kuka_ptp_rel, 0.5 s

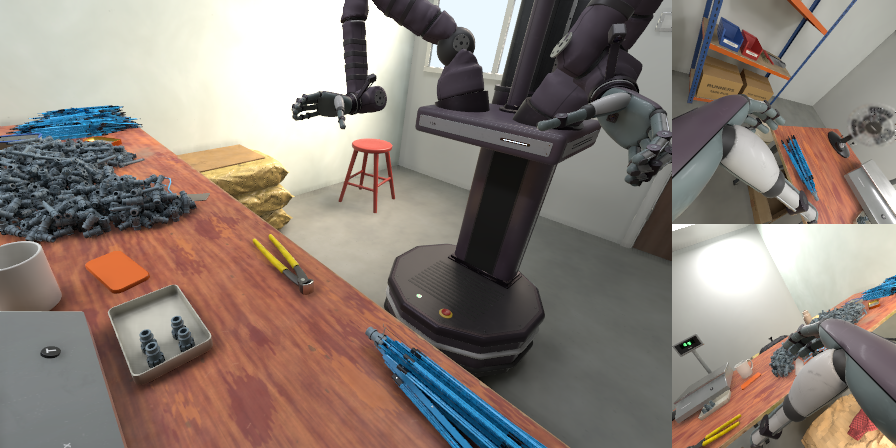R joints 41 40 -1 134 141 83 -129, 552 -266 192, 80 53 -29, 60 -75 28, 114, tips 15 -24 137, 21 109 141, 4 109 141, -13 110 136, -28 111 118. L joints 0 15 -8 141 27 -57 57, 558 351 270, 92 -21 -34, -18 -98 13, 114, tips 15 24 137, 21 -109 141, 4 -109 141, -13 -110 136, -28 -111 118. Torso joints 533. Camera 1142 476 391, -58 -65 -49, -76 65 3

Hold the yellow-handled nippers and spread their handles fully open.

R: PTP_REL {A1 -0.04, A2 1.19, A3 -0.36, A4 -0.62, A5 -0.17, A6 0.63, A7 -0.14}
L: PTP_REL {A1 0.55, A2 1.27, A3 0.20, A4 0.02, A5 -0.74, A6 -1.07, A7 0.93}
SET_torso({t1 -43.9})
